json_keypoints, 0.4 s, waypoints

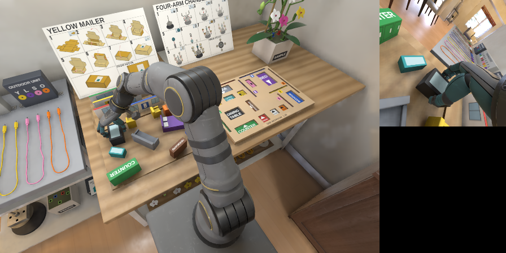R 490 183 43, 0 0 -100, 12 99 0, 51, tips 13 7 105, 18 70 105, 4 71 105. Base. Camera 5 124 612, 53 -29 -80, -48 -88 0
{"arm": {"points": [489.8, 183.2, 162.6, 485.4, 148.0, 42.5, 493.9, 218.6, 42.6], "thumb": [12.8, 6.9, 104.6], "index": [17.7, 70.2, 105.1], "middle": [3.5, 71.0, 105.3]}, "base": [0.0, 0.0, 0.000]}

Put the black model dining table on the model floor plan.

{"arm": {"points": [489.4, 183.3, 157.0, 486.5, 157.7, 37.1, 492.3, 208.0, 36.9], "thumb": [12.8, 12.0, 104.6], "index": [17.7, 65.0, 105.2], "middle": [3.6, 66.3, 105.4]}, "base": [0.5, 0.8, -0.001]}
